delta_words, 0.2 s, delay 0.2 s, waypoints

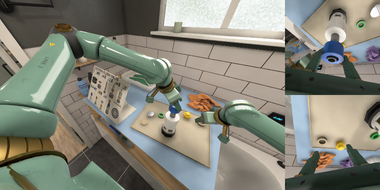R 335 428 309, 5 87 49, -100 2 7, 74. L 158 319 324, 50 86 9, -21 2 98, 54. Base. Camera 1443, 0 63 78, 100 0 0

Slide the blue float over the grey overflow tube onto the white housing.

R left 1 L down 24 near 1 tipaway 0 close 10 B500500500
